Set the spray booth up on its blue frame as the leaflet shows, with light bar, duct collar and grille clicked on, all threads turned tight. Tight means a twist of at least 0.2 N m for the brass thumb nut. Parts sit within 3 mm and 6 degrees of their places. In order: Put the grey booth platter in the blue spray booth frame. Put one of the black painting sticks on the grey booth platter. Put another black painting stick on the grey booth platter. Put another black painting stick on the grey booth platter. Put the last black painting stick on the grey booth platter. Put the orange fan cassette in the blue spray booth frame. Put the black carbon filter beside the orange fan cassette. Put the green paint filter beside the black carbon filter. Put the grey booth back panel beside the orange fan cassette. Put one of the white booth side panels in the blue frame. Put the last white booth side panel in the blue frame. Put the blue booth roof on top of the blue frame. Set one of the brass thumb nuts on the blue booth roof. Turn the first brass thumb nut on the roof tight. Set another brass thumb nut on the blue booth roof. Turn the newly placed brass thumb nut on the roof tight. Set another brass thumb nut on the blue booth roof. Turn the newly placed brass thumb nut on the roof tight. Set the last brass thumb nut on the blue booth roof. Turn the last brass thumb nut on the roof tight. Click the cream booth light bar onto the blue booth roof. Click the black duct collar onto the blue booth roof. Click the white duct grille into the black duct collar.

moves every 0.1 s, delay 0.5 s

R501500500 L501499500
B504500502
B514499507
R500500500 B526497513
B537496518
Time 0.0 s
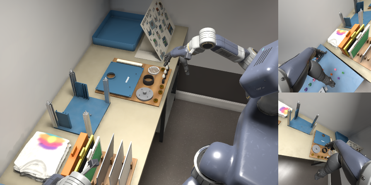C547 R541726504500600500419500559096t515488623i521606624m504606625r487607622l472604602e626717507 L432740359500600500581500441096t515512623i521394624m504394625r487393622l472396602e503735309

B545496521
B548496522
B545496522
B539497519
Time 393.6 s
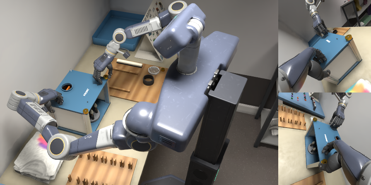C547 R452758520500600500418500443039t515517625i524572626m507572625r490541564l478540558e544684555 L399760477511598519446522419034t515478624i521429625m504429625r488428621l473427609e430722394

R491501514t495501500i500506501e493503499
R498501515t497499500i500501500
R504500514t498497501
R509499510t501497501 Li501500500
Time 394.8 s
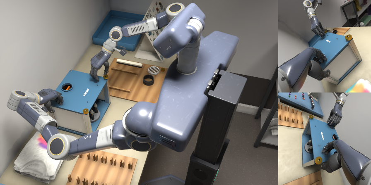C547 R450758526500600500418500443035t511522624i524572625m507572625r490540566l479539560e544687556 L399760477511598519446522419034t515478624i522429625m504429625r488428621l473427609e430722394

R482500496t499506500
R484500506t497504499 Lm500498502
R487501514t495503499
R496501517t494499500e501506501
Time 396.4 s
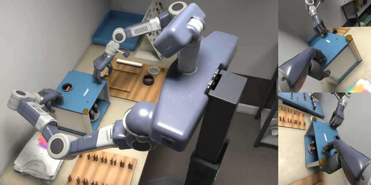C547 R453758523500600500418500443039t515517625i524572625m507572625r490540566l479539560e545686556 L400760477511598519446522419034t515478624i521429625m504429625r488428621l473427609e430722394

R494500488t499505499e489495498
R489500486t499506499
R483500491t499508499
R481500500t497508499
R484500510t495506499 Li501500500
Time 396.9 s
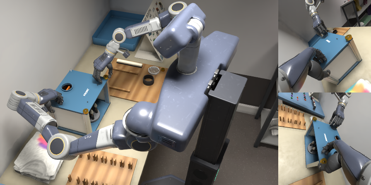C547 R453758523500600500418500443038t517519625i524572625m507572625r490540566l479539560e545686556 L399760477511598519446522419034t515478624i521429625m504429625r488428621l473427609e430722394

R491501516t494502499i500508502
R501501517t496499500i500502501e503504501
R510500514t499496501 Li500500499
R516500508t501495501i500499500
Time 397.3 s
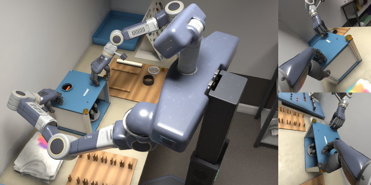C547 R448758518500600500418500443031t519523625i523566624m507572625r490540566l479539560e539685555 L399760477511598519446522419034t515478624i521429626m504428626r488428621l473427609e430722394

R517500498t502494501
R516500489t504494501
R509500482t506496501
R500500479t508500500e491492498
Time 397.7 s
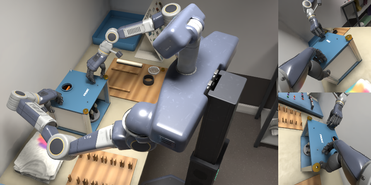C547 R445758525500600500418500443029t513527623i524573626m507572625r490540566l479539560e540687555 L399760477512597519446522419034t515478624i521428626m504428625r488428621l473427609e430722394

R490499482t507504500
R483499489t504508499
R481500500t500508499
R484500509t497508499i500504500
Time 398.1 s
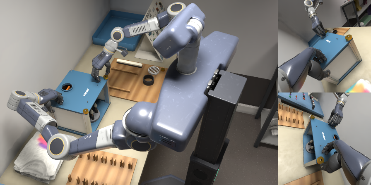C547 R452758524500600500418500443039t510518625i524572626m507572625r490540566l479539560e545686556 L399760477511598519446522419034t515478624i521428625m504429625r488428621l473427609e430722394

R490501516t494505499i501508501
R499501519t492501500i500503500
R510501516t492497501e510502502
R517501509t494494501i500499500 Lm500499502
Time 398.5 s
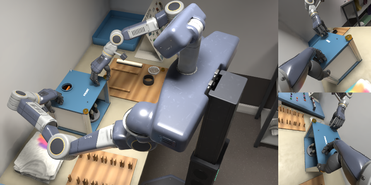C547 R448758519500600500418500443035t521518625i523566625m507572625r490540566l479539560e539685555 L399760477511598519446522419034t515478624i521428625m504428625r488428621l473427609e430722394

R519501500501499500500t497490502 Li500501501m500500503
R517501490t501489502
R511501484t505491502
R503500482t508497501
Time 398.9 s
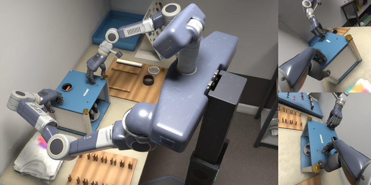C547 R445758525500600499418500443027t517530623i524573625m507572625r490540566l479539560e540687555 L399760477511597519446522419035t515478624i521428625m504427625r488428621l473427609e430722394

R494500484t509502500e489495498 Lm499497502
R489500487t507506500e486497498
R486499493t504509499e486499498 Lm500496502
R485499499t500511499
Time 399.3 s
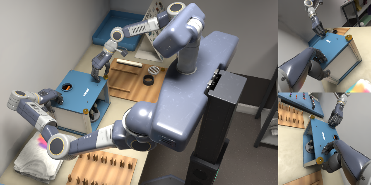C547 R452758524499600501418500442038t507518624i524572625m507572625r490540566l479539560e545686556 L400760477511598519446522419033t515478624i521429626m504430626r488428621l473427609e430722394

R486500505t497511499 Li500500499
R488501510t494509499i500506501 Li500500499
R493501513t491504499i500508501 Lm500497501
R499501514t492500500i500502501 Lm500498501
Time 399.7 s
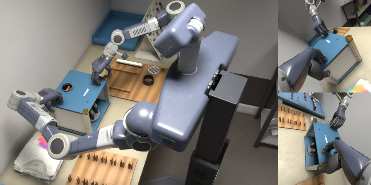C547 R450758519500600500418500442043t519513625i524571625m507572625r490540566l479539560e540684555 L400760477511598519446522419033t515478624i521429626m504429626r488428621l473427609e430722394

R506500512t497496500i500499500
R511500509t499495501
R512500504t501495501
R514500499t502493501e510496501 Li500499501m500499502
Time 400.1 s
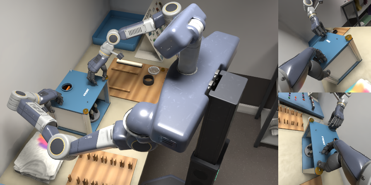C547 R445758521500600500418500443029t519527624i524572625m507572625r490540566l479539560e537686555 L399760477511597519446522419034t515478624i521429625m504428626r488428621l473427609e430722394

R513500494t503493501e507493500
R511500488t506495501 Lm499499502
R507500488t507499501
Rt507503500
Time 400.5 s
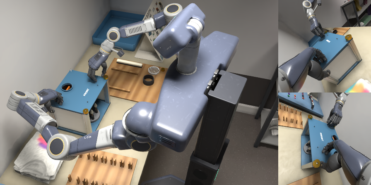C547 R447758526499600500418500443030t512527623i523572625m507572625r490540566l479539560e542688555 L399760477511598519446522419034t515478624i521429625m504428625r488428621l473427609e430722394

hold
Rt501504500 Li500498500
Rt500505500
R499500495
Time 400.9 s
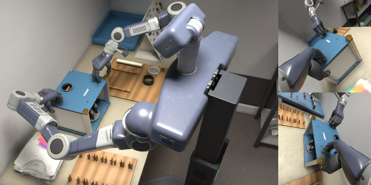C547 R452758524500600500418500442040t513516625i523572625m507572625r490540566l479539560e545685555 L399760477511598519446522419033t515478624i521430625m504429625r488428621l473427609e430722394

R497500490t499506499
R493499487 Li500501500m500498502
R489499489t498508499
R486500494t497508499
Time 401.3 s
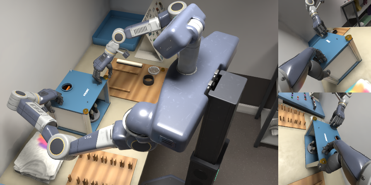C547 R452758523500600500418500442038t518518625i523572625m507572625r490540566l479539560e545685555 L400760477511598519446522419034t515478624i521428625m504429625r488428621l473427609e430722394

R486500500t496506499
R487501505500500500500t495503499i501505501 Li500501500m501498502
R490502510t496500500i501508502
R495501511t499496501i500504501e498503500 Li500501500
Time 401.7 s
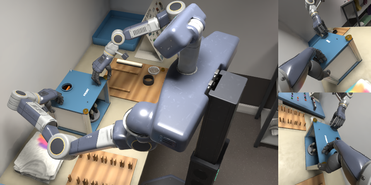C547 R450758519500600500418500442036t519521625i523572625m507572625r490540566l479539560e541685555 L400760477511598519446522419034t515478624i521428626m504429625r488428621l473427609e430722394

R501499512t501495501i499500500e504501501
R506499511i500499500e508503502
R510500509e510502502
R514501505t502494501e512500502 Li500502500m499499502
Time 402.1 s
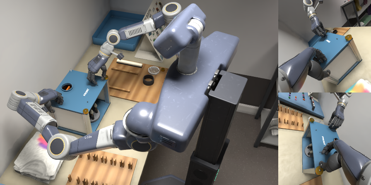C547 R445758521500600500418500442030t514527624i524572626m507572625r490540566l479539560e537687555 L399760477511597519446522419034t515478624i521428626m504429625r488428621l473427609e430722394

R516501500t503493501e510498501 Li500502499
R514501494t504492501
R511500489t505495500
R505500485t506499500 Li500499500
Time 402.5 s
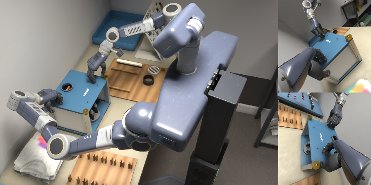C547 R446758525500600500418500443030t513527624i524572626m507572625r490540566l479539560e540687555 L399760477511597519446522419035t515478624i521428626m505428625r488428621l473427609e430722394

R499500484t505503500 Li500499501m500497502
R494499486t502504500
R490499489t500506500
R488500495t499506499
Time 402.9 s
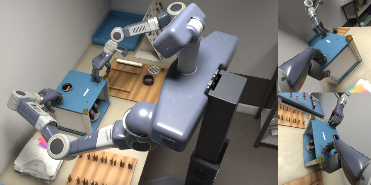C547 R452758525500600500418500442040t513516625i524572626m507572625r490540566l479539560e545686556 L400760477511598519446522419033t515478624i521430625m504429625r488428621l473427609e430722394

R487500501t497505499i500501500e487501498
R487501506t496504499i500505500
R489502510t495502500i500508501
R494502513t493500500i501508501 Lm500498501
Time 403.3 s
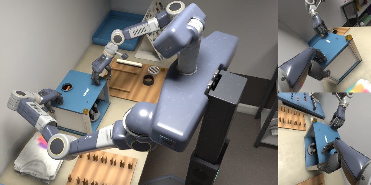C547 R450758519500600500418500442038t519518625i524571626m507572625r490540566l479539560e541685555 L399760477511598519446522419034t515478624i521429626m504428625r488428621l473427609e430722394

R501500513t495498500i500501500
R507500512t497497500 Li500500499
R510500509t499496500 Li500501499
R513500504i500499500
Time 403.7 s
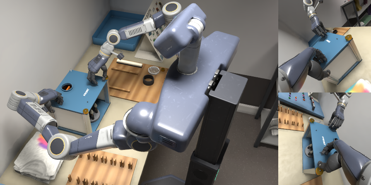C547 R445758520500600500418500443031t517525624i523571625m507572625r490540566l479539560e537686554 L399760477511597519446522419034t515478624i521429626m504428625r488428621l473427609e430722394

R514500499t502495501e510496501
R512499493t503497501e506494500
R510500488t505497501e505495500 Lm500498502
R505500485t507500501e501496500
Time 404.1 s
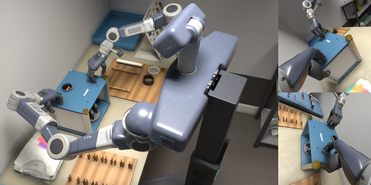C547 R447758526500600500418500443032t512525623i524573625m507572625r490540566l479539560e540688555 L399760477511598519446522419035t515478624i521428625m504428625r488428621l473427609e430722394

R500499484t508503501e495496499 Li500501501
R494499486t506506500e489496498 Lm500498503
R489499488t504509499
R486500494t500507499
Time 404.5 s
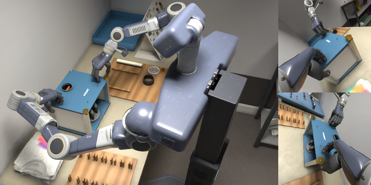C547 R452758524500600500418500442039t510517624i524572625m507572625r490540566l479539560e545686556 L399760477511598519446522419034t515478624i521429625m504429625r488428621l473427609e430722394

R486500500t498506499
R488501505t497503500
R490501510t495502500i501507502
R494501512t495500500i501506501 Li499500500
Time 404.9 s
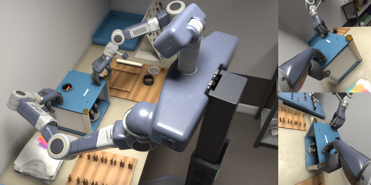C547 R450758519500600500418500442037t519519625i524572625m507572625r490540566l479539560e541684555 L399760477511598519446522419034t515478624i521429626m504429626r488428621l473427609e430722394

R500500513t496497500i500501500
R506500511t498496500 Lm499498501
R510500509e510500502
R513501504t501493501i500499500e510496501 Li501500499
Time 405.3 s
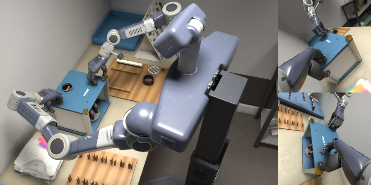C547 R445758521500600500418500442030t518526624i524571625m507572625r490540566l479539560e537686555 L399760477511597519446522419034t515478624i521429626m504429626r488428621l473427609e430722394

R515500499t502494501
R514500493t504494501
R510499488t506496501
R506500488t507500501
